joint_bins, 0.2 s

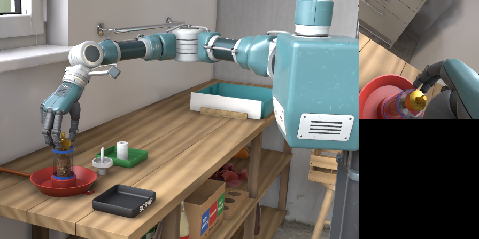R joints 91 47 -95 87 108 -53 -31, 603 -122 125, 1 -1 -100, 45 90 -1, 43, tips 15 18 124, 24 76 126, 6 75 125, -10 40 66, -21 39 59. Torso joints 623. Base. Camera 306 1106 502, 1 -97 -25, -100 -2 4

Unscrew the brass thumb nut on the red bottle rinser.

149 132 100 153 80 151 227 114 128 128 128 128 128 128 128 128 128 128 128 128 128 128 128 127 128 128 128
